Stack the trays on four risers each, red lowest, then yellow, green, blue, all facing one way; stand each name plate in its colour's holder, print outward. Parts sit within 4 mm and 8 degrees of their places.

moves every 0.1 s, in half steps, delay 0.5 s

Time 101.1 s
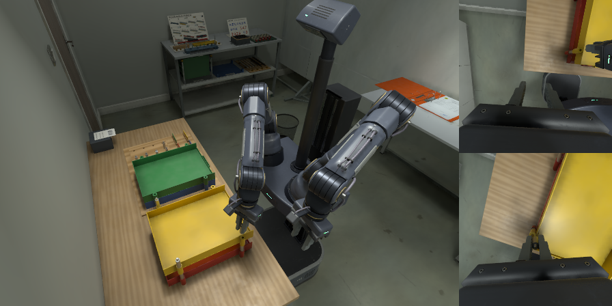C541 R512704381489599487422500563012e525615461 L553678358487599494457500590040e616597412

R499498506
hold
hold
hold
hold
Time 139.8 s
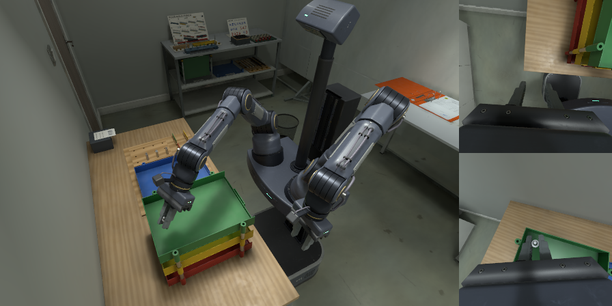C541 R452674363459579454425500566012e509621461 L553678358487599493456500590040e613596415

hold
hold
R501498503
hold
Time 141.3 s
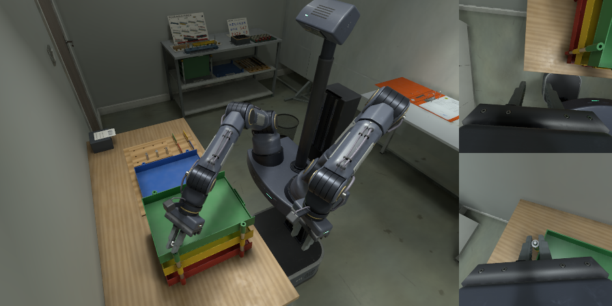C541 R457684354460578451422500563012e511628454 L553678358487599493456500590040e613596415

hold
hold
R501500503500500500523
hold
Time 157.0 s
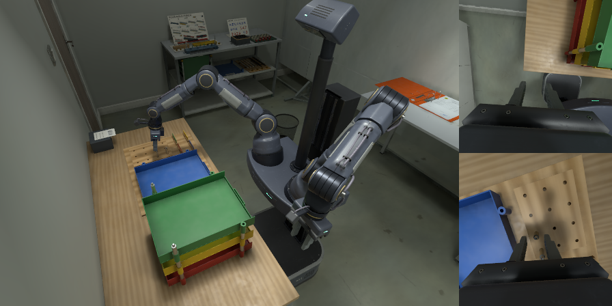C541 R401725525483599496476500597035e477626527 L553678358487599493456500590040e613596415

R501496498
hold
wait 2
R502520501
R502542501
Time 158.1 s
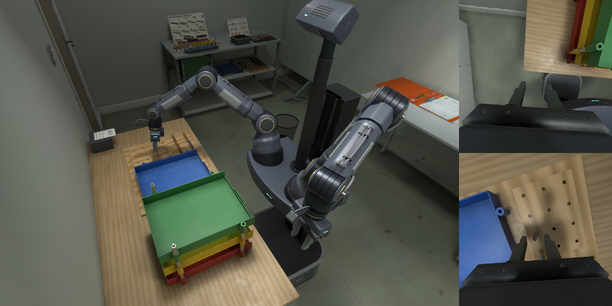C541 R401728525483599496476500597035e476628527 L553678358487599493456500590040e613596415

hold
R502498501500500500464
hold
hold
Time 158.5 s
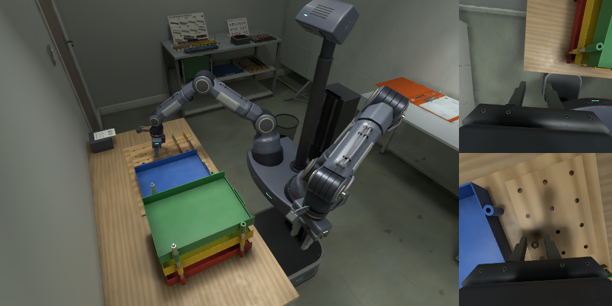C541 R401737525483598496476500597035e473631527 L553678358487599493456500590040e613596415

hold
hold
hold
hold
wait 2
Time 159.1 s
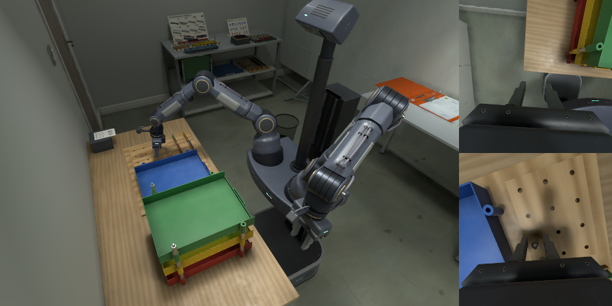C541 R401737525483599496476500597017e473631527 L553678358487599493456500590040e613596415

hold
R503494499
R503476499
R505452494500498500500
R521430474500496500500
R539422454500494500500
R551424437500492500500
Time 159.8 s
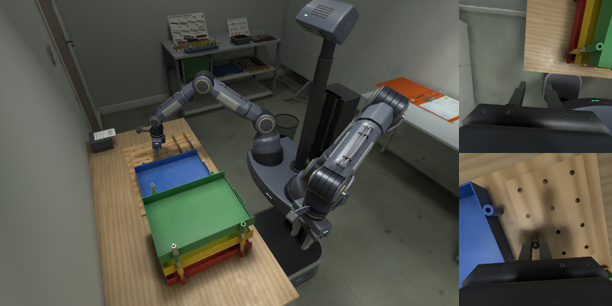C541 R401736525483599496476500597012e473631527 L553678358487599493456500590040e613596415

R557432429500490500500
R560438422500490500500
R562446423498490499500
R564448422498490499500
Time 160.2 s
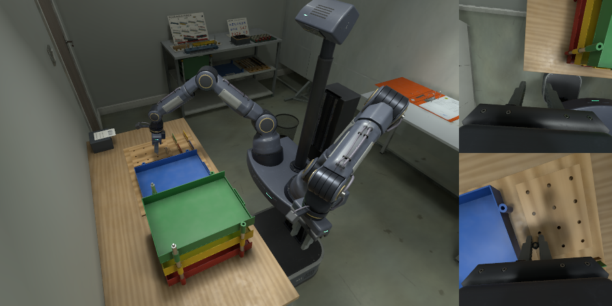C541 R405724519483598496474500596012e480622525 L553678358487599493456501590040e613596415

R565450420501490498500
R564452417501490498500
R564456417500488500500
R566458418498488499500
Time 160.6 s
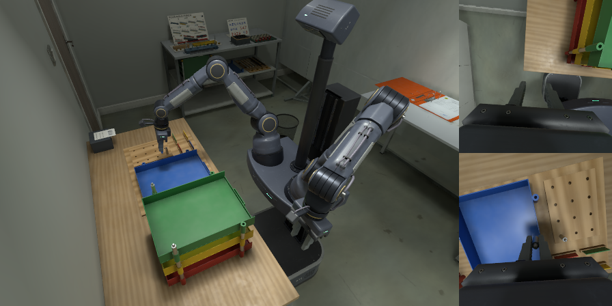C541 R417711504483598494467500594012e491610522 L553678358487599493456501590040e613596415

R567458416500490500500
R567460416500490500500
R567462416500488500500
R567462416498488499500
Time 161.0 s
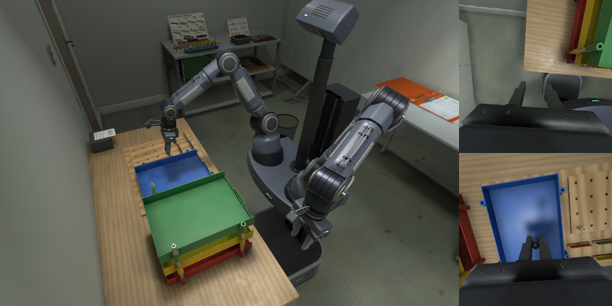C541 R430701486484598493460500592012e501603519 L553678358487599493456501590040e612596415

R567464416498488499500
R566468418500490500500
R568468414500490500500
R569468413500488500500
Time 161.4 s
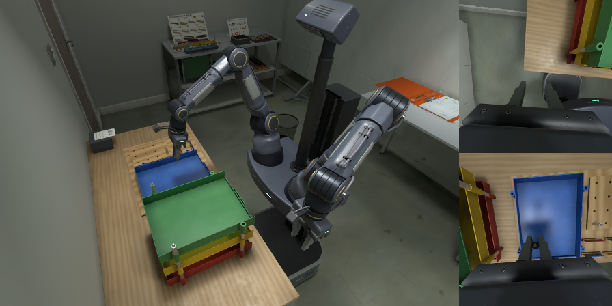C541 R444693469484598492453500588012e508600517 L553678358487599493456500590040e612596415

R569468413500488500500
R567472416500490500500
R570472413498488499500
R570474415498488499500
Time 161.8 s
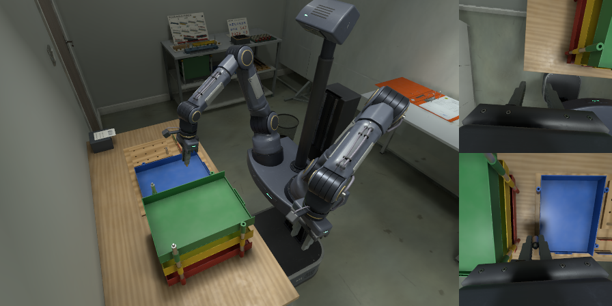C541 R458686451485598491446500584012e512598513 L553678358487599493456500590040e612596415

R570476415498488499500
R567480416500488500500
R568482414500488500500
R570484413500488500500
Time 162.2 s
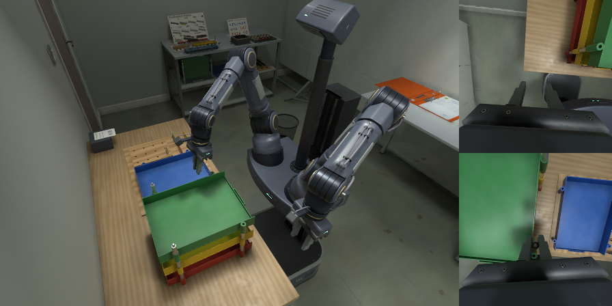C541 R473680432486598490439500579012e514598505 L553678358487599493456500590040e612596415

R570488413498490499500
R570494413498490499500
R571500412500488500500
R567512416500488500500
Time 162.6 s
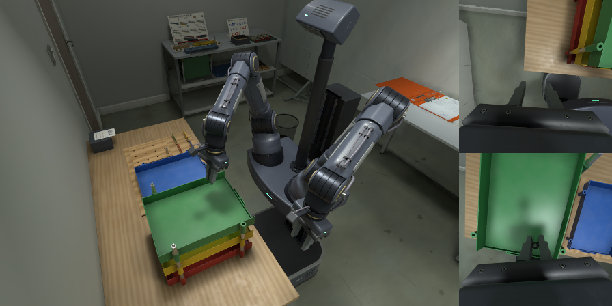C541 R487675413487598489432500573012e517599493 L553678358487599493456500590040e612596415

R562526423497490501500
R545538446497492501500
R527542470
R510528492498498499500
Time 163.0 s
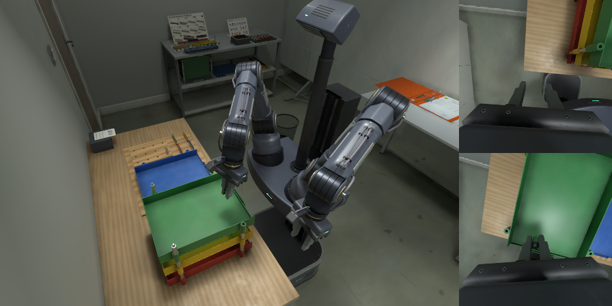C541 R502674394488599488426500568012e521604478 L553678358487599493456500590040e612596415

hold
R499498502
R499498502
hold
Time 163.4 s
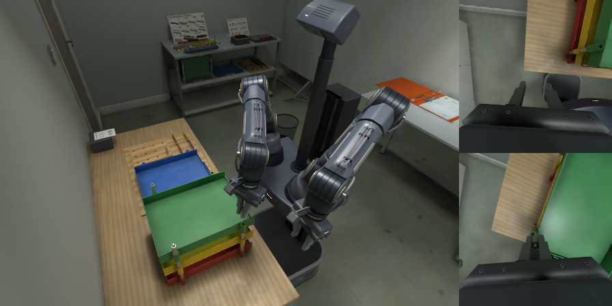C541 R512681382489598487423500563012e524610467 L553678358487599493456500590040e613596415

hold
R500498504
R499498506
hold
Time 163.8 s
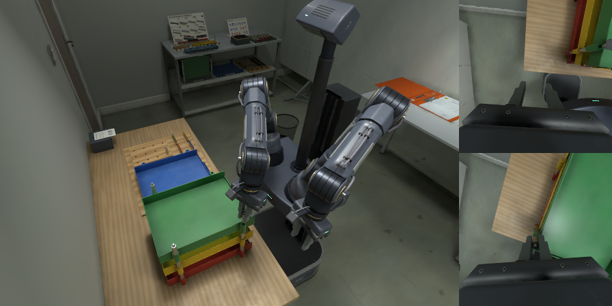C541 R512683381489598486422500563012e524610466 L553678358487599493456500590040e613596415

hold
hold
R501500503
R500502500
R500504500
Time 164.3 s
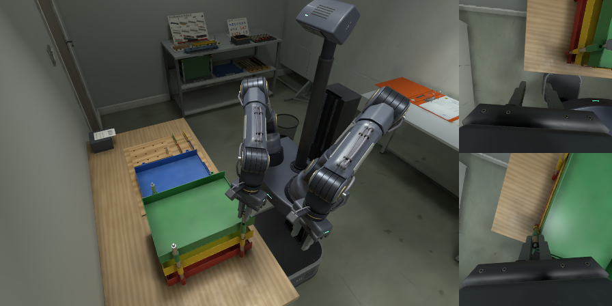C541 R512683382489598486422500563012e524610467 L553678358487599493456500590040e613596415

R500508500
R501510503
R501510503
R501510503
R501510503
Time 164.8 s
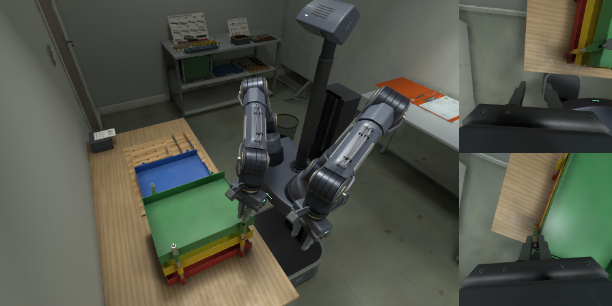C541 R512684381489598486422500563012e524610466 L553678358487599493456500590040e612596415

R501510503
R501506503
hold
hold
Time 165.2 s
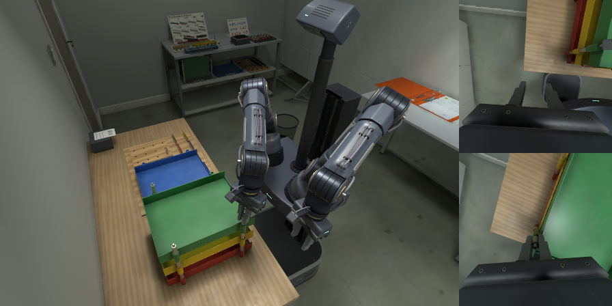C541 R512686381489598486422500563012e524611466 L553678358487599493456500590040e613596415

R501502503500500500523
hold
hold
hold
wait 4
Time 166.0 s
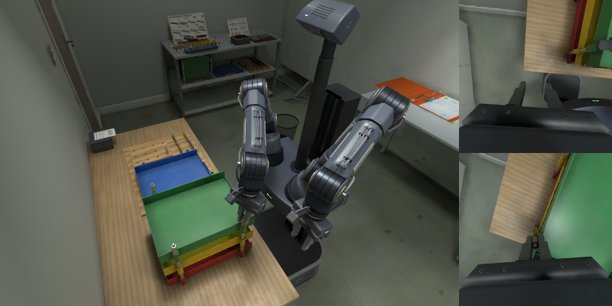C541 R512688381489598486422500563012e524611466 L553678358487599493456500590040e612596415

R501500503
hold
R501490503
R501468503
R499442506
R493430515500502500500
R483436527500504500500
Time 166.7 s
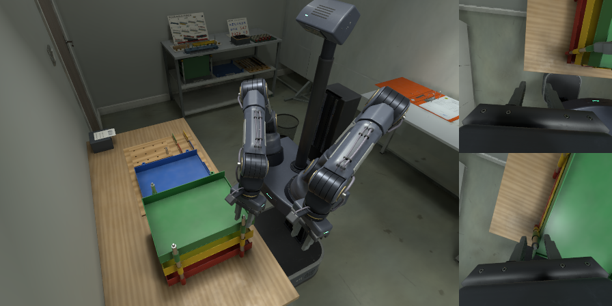C541 R512688381489598486422500563035e524611465 L553678358487599493456500590040e613596415

R463456556500508500500
R446476581500512500500
R435494594500516500500
R434504595500516500500
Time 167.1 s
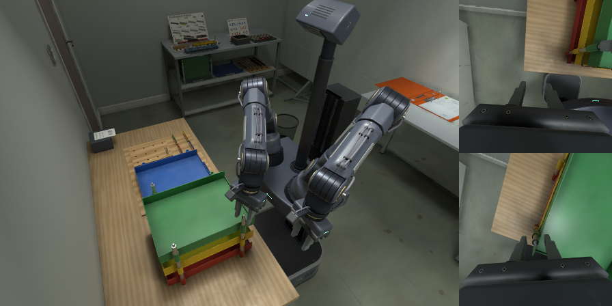C541 R512680382489598486423500563035e524609468 L553678358487599493456500590040e613596415

R434512595502514501500
R435516594502514501500
R435520594500516500500
R437522594500516500500
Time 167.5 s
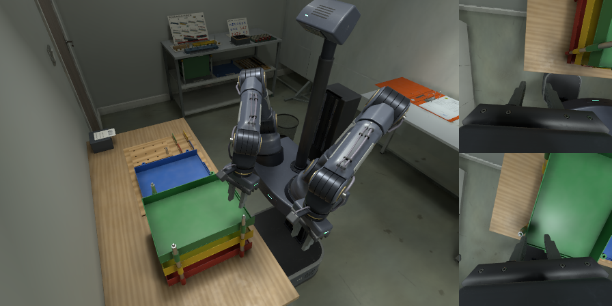C541 R503672394488598487427500568035e521603481 L553678358487599493456500590040e613596415

R438524593500514500500
R435528594500514500500
R436530592500514500500
R439532591502514501500
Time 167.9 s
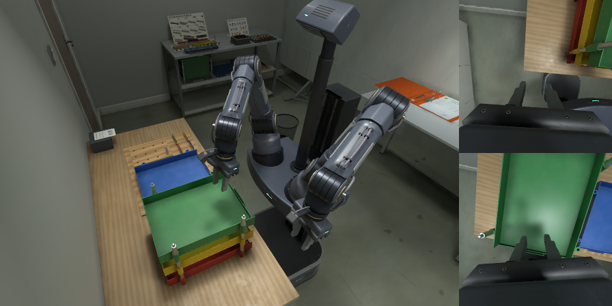C541 R488675414487598489435500576035e517598495 L553678358487599494456500590040e612596415

R438532593502516501500
R440534589500514500500
R440536589500514500500
R440538589500514500500
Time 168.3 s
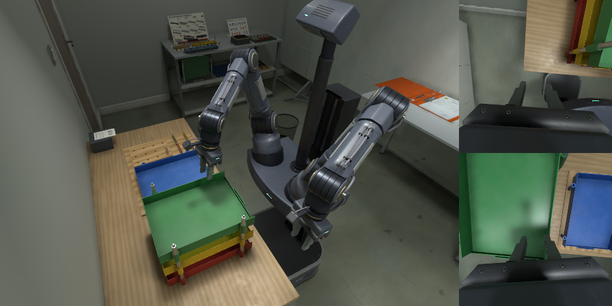C541 R475681433486598490444500583035e515597507 L553678358487599493456500590040e612596415

R440542589500514500500
R440544587500514500500
R441546585499514502500
R442548583501514503500
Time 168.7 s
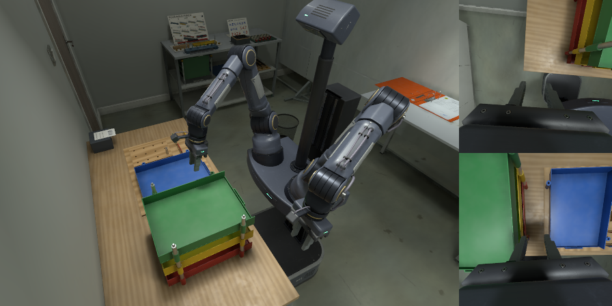C541 R461688451485599492453500588035e513598514 L553678358487599493456500590040e612596415

R444554584502514501500
R446558579500512500500
R448566575500512500500
R455570565500510500500
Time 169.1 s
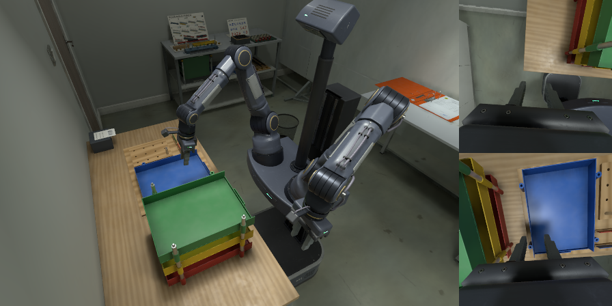C541 R448698470484599493462501592035e508600517 L553678358487599493456500590040e612596415

R470566546499508502500
R483556527
R495530511
hold
